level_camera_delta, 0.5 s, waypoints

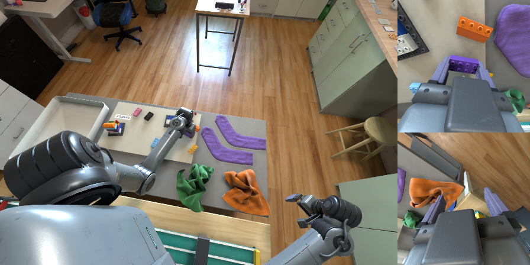R 422 716 -11, 0 100 0, 60 0 -80, 94. L -69 862 420, 0 100 0, 85 0 -53, 62. Base. Head 53 64. Camera 910, 0 90 44, 100 0 0

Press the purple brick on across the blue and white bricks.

R500500500 L474481527500430500487 B500500500
